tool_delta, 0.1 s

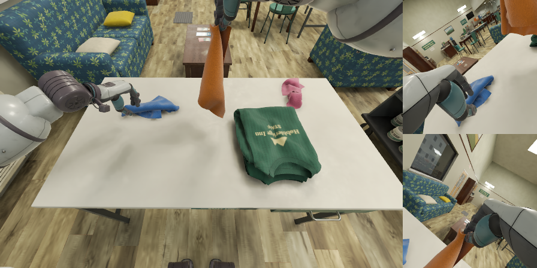R 58 181 508, -13 88 45, -22 -47 86, 0, tips 21 48 154, 31 64 155, 6 61 153. L -288 482 472, 7 98 17, -34 18 -93, 26, tips 21 -35 153, 30 -81 155, 6 -81 155. Base. Head 0 55. Camera 1422, 0 82 57, 100 0 0

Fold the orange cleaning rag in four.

R500500500t502519493i498486494m500497498 L500500500500500500501t500500500 B500500500 E500499
